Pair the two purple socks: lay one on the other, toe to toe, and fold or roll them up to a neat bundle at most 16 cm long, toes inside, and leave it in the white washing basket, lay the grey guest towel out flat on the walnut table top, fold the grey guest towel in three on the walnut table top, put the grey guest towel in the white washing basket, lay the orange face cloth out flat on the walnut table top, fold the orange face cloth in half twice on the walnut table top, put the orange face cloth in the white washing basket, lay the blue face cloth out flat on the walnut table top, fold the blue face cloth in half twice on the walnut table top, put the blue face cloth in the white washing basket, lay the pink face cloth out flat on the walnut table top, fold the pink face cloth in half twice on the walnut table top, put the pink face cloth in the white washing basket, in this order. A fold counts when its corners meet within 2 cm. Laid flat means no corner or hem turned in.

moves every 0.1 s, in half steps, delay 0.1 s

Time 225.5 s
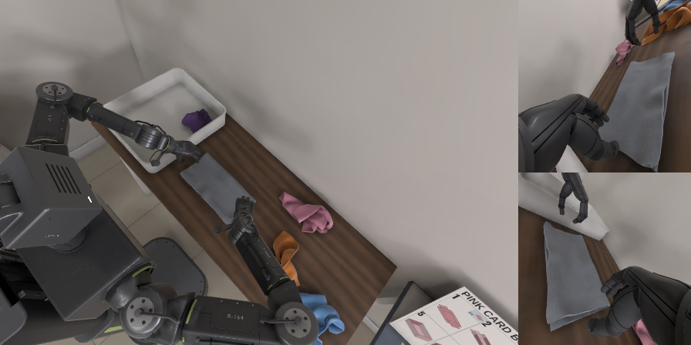C563 R513734325501599512507488599044t512511604i518568605m503568606r489568602l477570592e541662234 L463736373512599502402512485033t513482604i518437605m503437605r489438603l477435592e364681389

R488504499497512500500 L498516483499508504500t500497500i500504500m500505500r500505500l500503500e512500504
R487504500498514499500 L497516485499506504500m500505500l500504500e512498504
R486506502500514500500 L495516486501506506500t500496500i500504500m500505500r500505500
R484506501500514500500 L494518488501506506500t500497500i500504500m500505500l500504500
R484506501500514500500 L494520488501508506500t500497500i500504500m500505500r500505500l500506500
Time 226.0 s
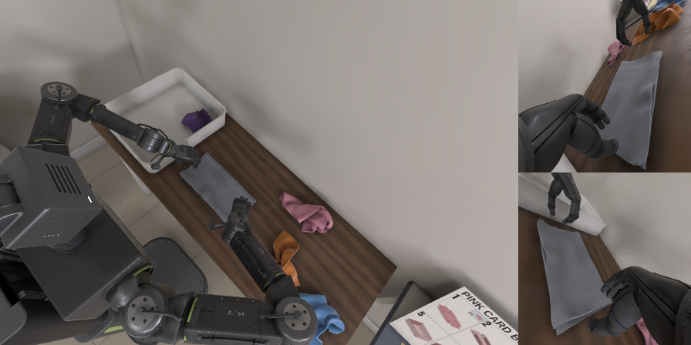C563 R510736325502599511518489598044t512511604i518568605m503568606r489568602l477570592e541665237 L462741370507600501401507490022t513478604i518443605m503444605r489445603l476442592e366681390

R483508502500516500500 L491520488498508506500t500497500i500504500m500505500
R480510502500518500500 L490520490499508507500t500496500i500504500m500505500r500505500l500506499
R478510503500522500500 L489522491499508507500i500504500m500505500
R475514503500526500500 L486524495499508507500t500496500i500504500m500505500r500503499l501504500
R476514504500524500500 L484524495499506507500t500496500i500504500
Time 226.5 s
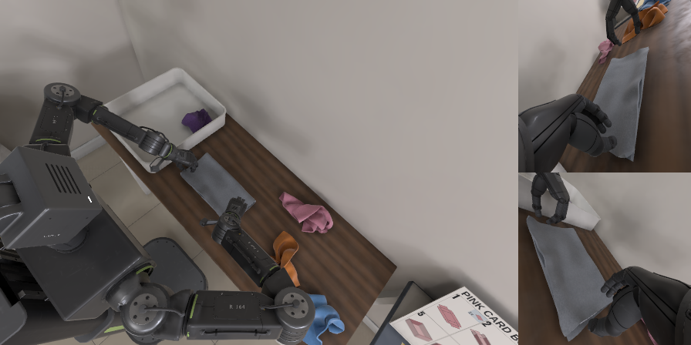C563 R505738326503599510534490593044t512511604i518568605m503568606r489568602l477570592e542670244 L460746368502600500400502496010t513473604i518449605m503452605r489451602l477450592e367682390

R478514506500522500500 L482522497501504506500t500496500i500504500l500501500
R481510505500518500500 L482518497t500499500i500501500
R482508504500514500500 L484516498t500494498i500503499m500502499
R485508503500512500500 L484514498t500499500i500501500m500501500r500502500l500502500
R486506502500510500500 L484514498t500495498i500503499m500501499r500506500l500506500
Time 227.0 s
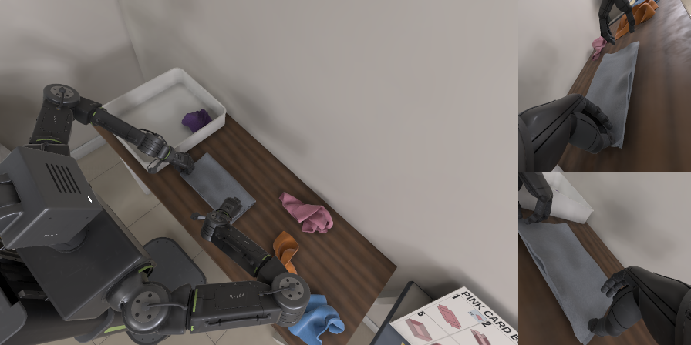C563 R502741327504599509545490588044t512511604i518568605m503568606r489568602l477570592e541674251 L456750368500600500400500498002t513468604i518453605m503454605r489453602l477451592e365683389

R489504501 L484512498t501491497i500505498m500502499
R490504503500504500500 L486510499t501489496i500506498m500503499
L488508499
R497500500501502498500
Lt501496499i499504499r500501500
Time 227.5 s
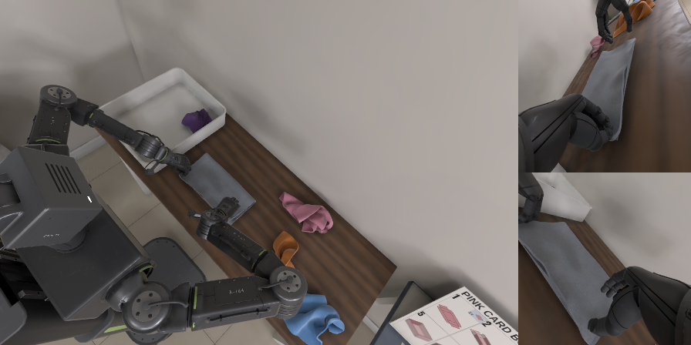C563 R500741328505599509548490587044t512511604i518568605m503568606r489568602l477570592e540676254 L454752368500600500400500498000t513462602i518455604m503456604r489458602l477456592e363683388

Lt500498500i499503499l500501500
R498500499 Lt500499500i499502499
L498500499t500501501i500502500m500500501r500501500
Lt500502501i500501500
L498498499
L498494499t500502500i500499500m500498500r500498501l500499500
L500488497t500504501i500498500m500496500r500494501l500495500
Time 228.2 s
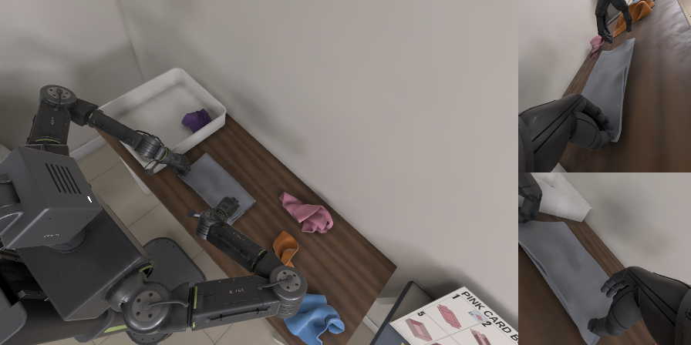C563 R500742328505599509548489587044t512511604i518568605m503568606r489568602l477570592e540676255 L454752368500600500400500498000t513466603i518454605m503455605r489458602l477456592e362683388

L500480497500498500500t500507501i500495500m500493500r500491500l500492500
L500474497500496500500t500505501m500496501
L501472496500492500500t500507500i500493500m500494500r500493500l500493500
L501472496500490500500t500503500i500497500m500497500r500496500
L505474494500486500500t500507500i500494500m500494500r500493500l500492500
